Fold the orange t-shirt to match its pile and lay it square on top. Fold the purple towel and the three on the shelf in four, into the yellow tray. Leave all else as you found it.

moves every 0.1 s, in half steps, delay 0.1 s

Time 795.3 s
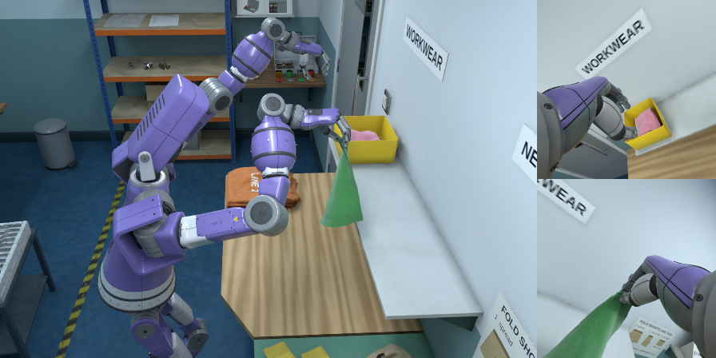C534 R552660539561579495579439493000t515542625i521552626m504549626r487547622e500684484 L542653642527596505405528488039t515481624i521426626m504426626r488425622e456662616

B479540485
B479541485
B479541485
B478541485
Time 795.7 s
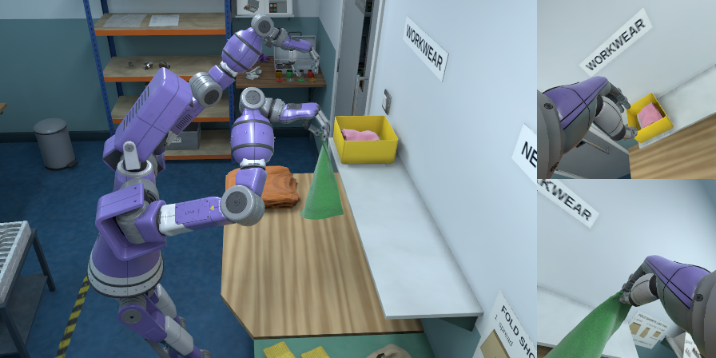C534 R539660547561579492578439489000t515542625i521552626m504549626r487547622e485684494 L533653650527596504404528492039t515481624i521426626m504426626r488425622e447662628

B478542485
B478541485
B479541486
B479540486
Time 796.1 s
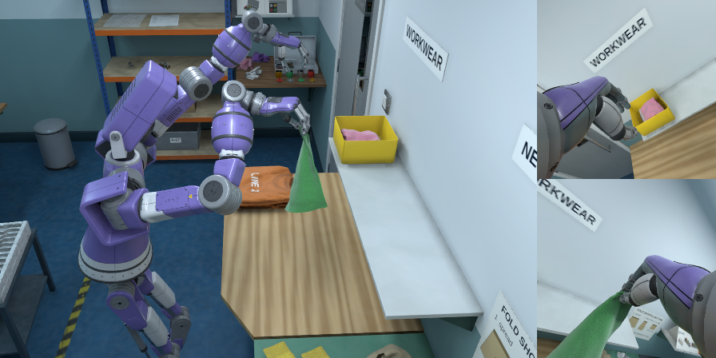C534 R525660556561579490578439486000t515542625i521552626m504549626r487547622e470684505 L525653659528596503404528496039t515481624i521426626m504426626r488425622e437662641

B479539486
B480537486
B480537486
B482535487
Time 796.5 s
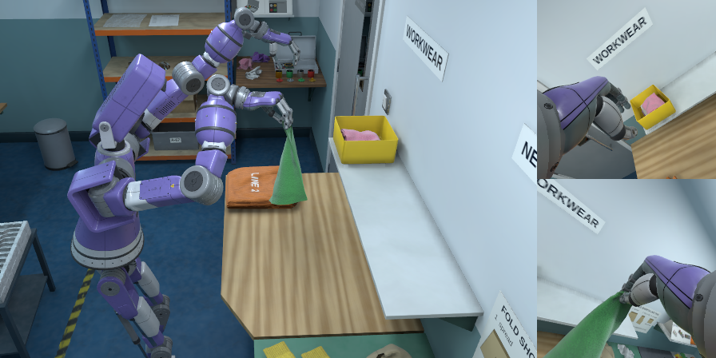C534 R514660565560579487577439483000t515542625i521552626m504549626r487547622e456684516 L517653668528596501404528500039t515481624i521426626m504426626r488425622e429662653

B482534488
B484531489
B485529490
B486526490
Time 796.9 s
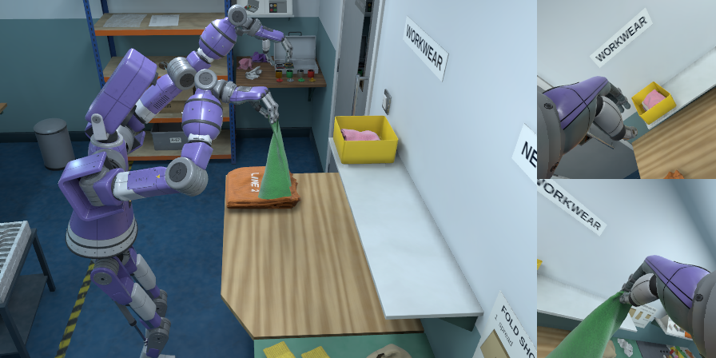C534 R504660573560579485576439480000t515542625i521552626m504549626r487547622e444684527 L511653676528596500404528504039t515481624i521426626m504426626r488425622e422662664

B487524491
B488522492
B490519493
B491515494
